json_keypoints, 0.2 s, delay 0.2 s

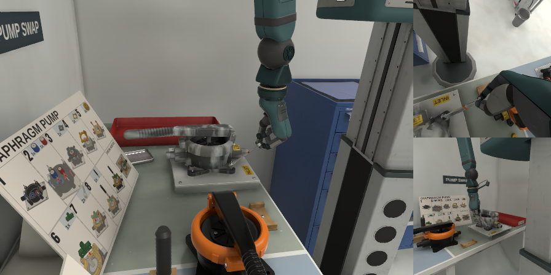R 293 114 178, 35 -48 -80, -56 58 -59, 0, tips 15 45 122, 17 53 124, 6 46 62. Base. Camera 455 801 478, -3 -92 -39, -100 2 4
{"arm": {"points": [251.1, 172.2, 273.8, 298.9, 108.4, 183.5, 287.7, 120.0, 171.6], "thumb": [15.1, 44.8, 121.7], "index": [16.6, 53.0, 123.9], "middle": [6.1, 45.5, 62.2]}, "base": [0.0, 0.0, 0.000]}

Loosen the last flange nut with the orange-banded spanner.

{"arm": {"points": [228.1, 153.1, 280.1, 284.4, 98.5, 188.7, 271.2, 108.1, 177.1], "thumb": [16.1, 54.8, 117.7], "index": [19.6, 37.0, 116.9], "middle": [6.1, 45.5, 61.2]}}
